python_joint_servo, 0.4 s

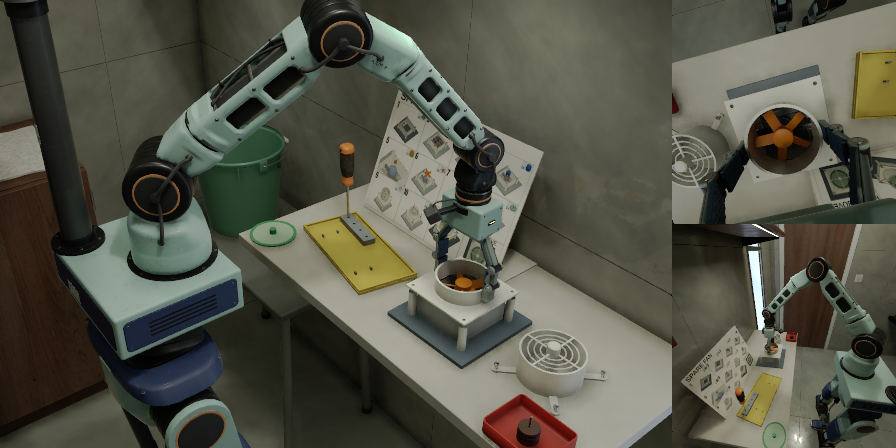R joints 36 44 15 96 -15 42 -15, 506 -223 99, 0 0 -100, -3 100 0, 107. Torso joints 446. Base. Camera -381 -992 955, 51 67 -54, 80 -61 0
arm.servo_j([0.628, 0.766, 0.259, 1.678, -0.266, 0.733, -0.265])
arm.gripper.move(0.107)
torso.move(0.446)
base.move(0.000, 0.000, 0.000)

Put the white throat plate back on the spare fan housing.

arm.servo_j([0.624, 0.782, 0.253, 1.679, -0.271, 0.713, -0.261])
arm.gripper.move(0.098)
